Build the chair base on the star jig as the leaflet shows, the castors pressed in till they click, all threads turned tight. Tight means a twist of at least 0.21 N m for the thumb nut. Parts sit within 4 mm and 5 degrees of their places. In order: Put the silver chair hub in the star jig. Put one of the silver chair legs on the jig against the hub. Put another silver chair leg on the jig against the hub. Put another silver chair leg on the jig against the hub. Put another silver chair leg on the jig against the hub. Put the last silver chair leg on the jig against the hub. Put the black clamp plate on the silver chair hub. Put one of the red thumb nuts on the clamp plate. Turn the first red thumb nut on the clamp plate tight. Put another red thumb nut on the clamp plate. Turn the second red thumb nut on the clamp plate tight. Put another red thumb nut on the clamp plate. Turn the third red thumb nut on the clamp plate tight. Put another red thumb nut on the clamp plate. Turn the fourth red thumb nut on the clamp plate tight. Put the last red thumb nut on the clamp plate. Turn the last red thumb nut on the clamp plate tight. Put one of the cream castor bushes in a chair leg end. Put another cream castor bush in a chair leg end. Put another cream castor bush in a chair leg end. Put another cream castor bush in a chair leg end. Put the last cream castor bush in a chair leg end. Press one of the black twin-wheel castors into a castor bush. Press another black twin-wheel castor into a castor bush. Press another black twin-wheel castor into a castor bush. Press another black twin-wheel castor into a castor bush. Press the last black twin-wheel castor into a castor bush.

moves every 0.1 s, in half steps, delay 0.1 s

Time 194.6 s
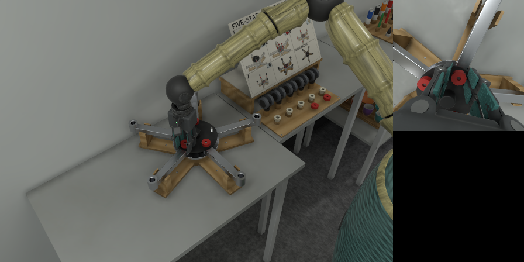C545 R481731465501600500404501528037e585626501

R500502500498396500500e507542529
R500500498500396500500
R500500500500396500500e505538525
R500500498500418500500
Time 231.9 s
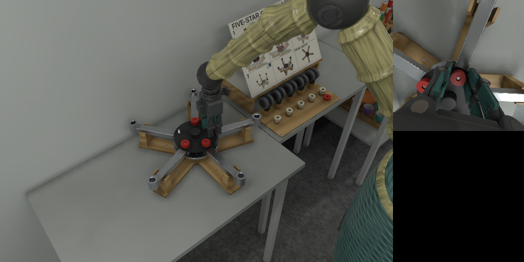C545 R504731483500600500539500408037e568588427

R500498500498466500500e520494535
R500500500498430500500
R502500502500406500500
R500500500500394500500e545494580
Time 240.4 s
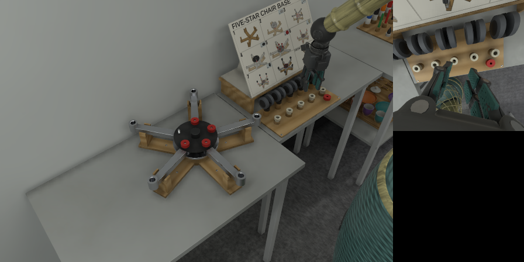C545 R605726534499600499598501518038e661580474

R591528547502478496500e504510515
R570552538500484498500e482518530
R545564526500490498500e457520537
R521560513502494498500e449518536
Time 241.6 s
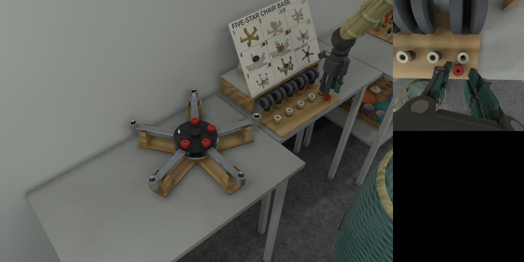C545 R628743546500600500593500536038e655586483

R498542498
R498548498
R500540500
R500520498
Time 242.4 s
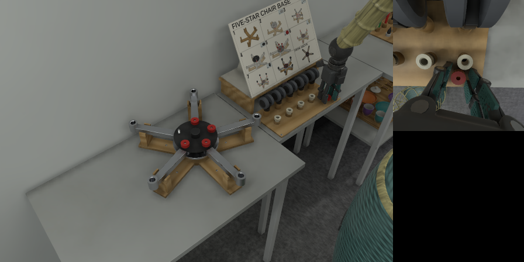C545 R628753545500600500593500536038e651591490

hold
hold
hold
hold
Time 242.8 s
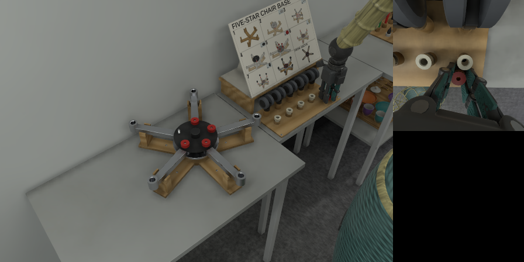C545 R628753545500600499593500536026e651591490

R500476500
R498448498
R496418496500496500500
R489402493500490500500e510452433
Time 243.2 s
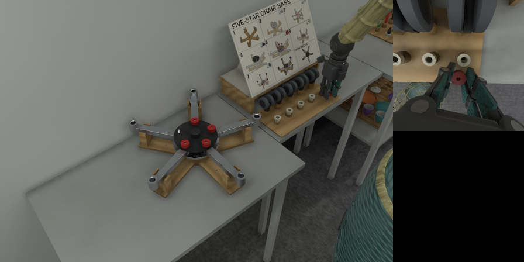C545 R628746545500600500593500536025e653588486

R462404483500470500500e486450428
R433418470500446498500e456456432
R410448461500430498500e453472454
R400478456498420500500e482492486
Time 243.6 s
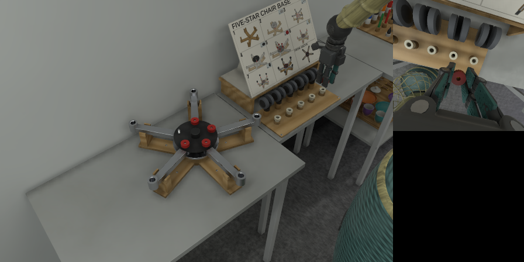C545 R617726541500600501579499562025e650577471

R398496456498416500500e501504508
R398502456500416502500e508510519
R395500455500416502500
R395500453500416502500
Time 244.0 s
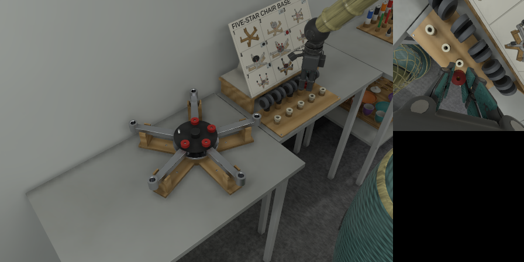C545 R595725531501600500527500596025e647577470

R397500456500416502500
R397500456500416502500
R397500456498418502500
R397500456498418502500
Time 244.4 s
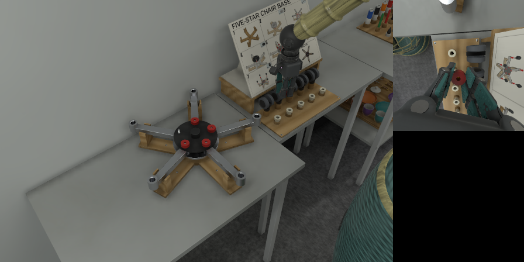C545 R569725520501600500457501590025e643582478

R397502456500416502500
R395502455500414502500e483548560
R395500455500416502500e477552562
R396500458498418502500
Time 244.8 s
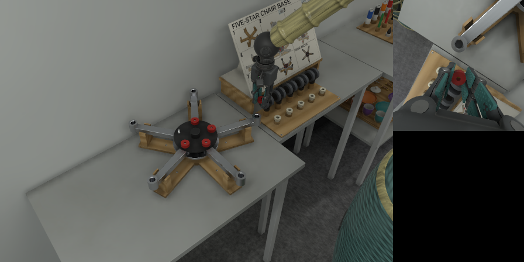C545 R549725512501600500415501553025e638588486

R397500456498418502500
R395500453500416502500
R397500454500416502500
R397500456500416502500
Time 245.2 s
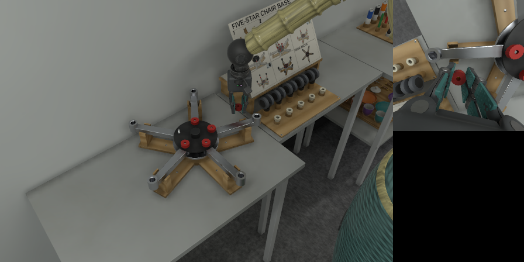C545 R527725502501600500400501492025e627597495

R396502458498418502500
R397502456498418502500
R397500456500416502500
R397500456500416502500
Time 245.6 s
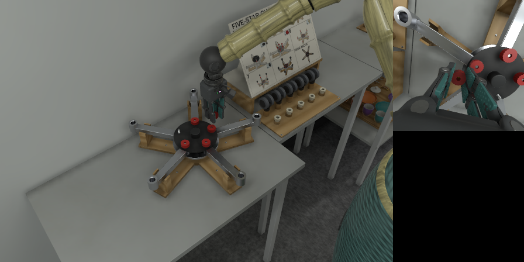C545 R504725492501600500425501434025e611607499

R404502458500424502500
R414502464500432502500e435548504
R429500469500442502500
R448502478500458502500
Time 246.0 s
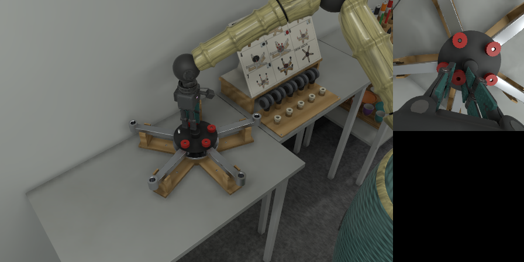C545 R484725483501600500471500404025e594617499

R471500487500476502500
R490500497
hold
hold
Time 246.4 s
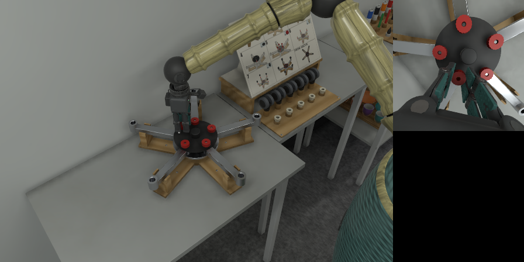C545 R479725481500600500486500401025e588621499

R484502500
R471504503
R477510503500500498500
R492516501
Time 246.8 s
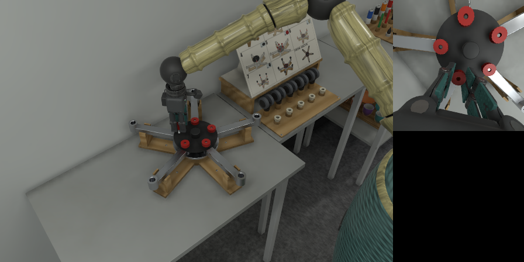C545 R475727482501600500486500401025e585623498

R500522500
R502524500
R500516500
hold
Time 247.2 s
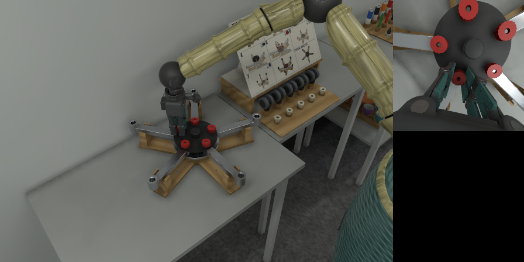C545 R475730482501600500486500401025e583624498

R502506500
hold
R502506500500506500500
R502506500500534500500
R502506500500566500500
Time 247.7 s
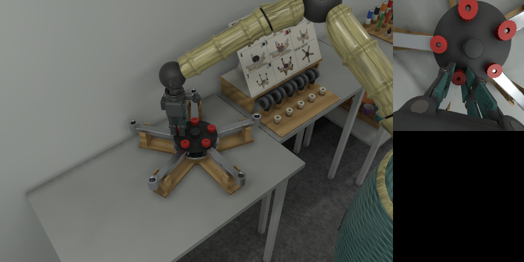C545 R475730482501600500484500401025e583624498

R500506500500592500500e490470469
R500506500500608500500
R500506500500616500500
R502506500500616500500
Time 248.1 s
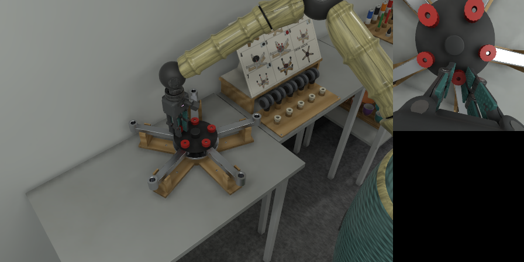C545 R475730482501600500428500430025e581617491

R502506500502616500500
R502506498502616500500e475464441
R500508498500616500500
R502508498500618500500
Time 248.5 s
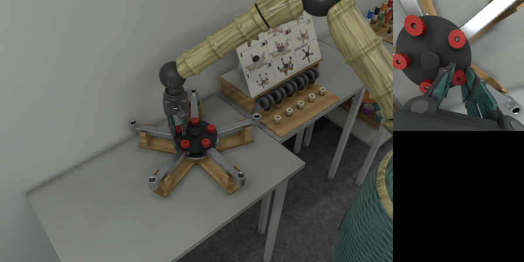C545 R475730482500600500402500521025e575607476

R502508498502616498500
R500508498502616498500
R500508498500614498500
R502508498500614498500
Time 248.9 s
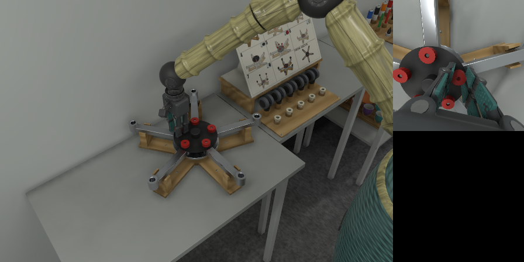C545 R475730482500600500444500583025e571602464

R502508498500616498500
R502508498500618498500
R500508498500616498500
R500508498500616498500
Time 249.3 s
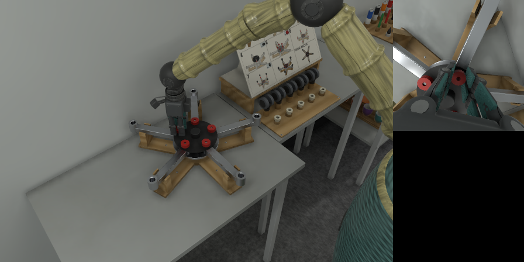C545 R475730482500600500527500596025e564599447

R500508498500616498500
R500508498500616498500
R500508498500606498500e477510459
R500508498500596500500e491506491
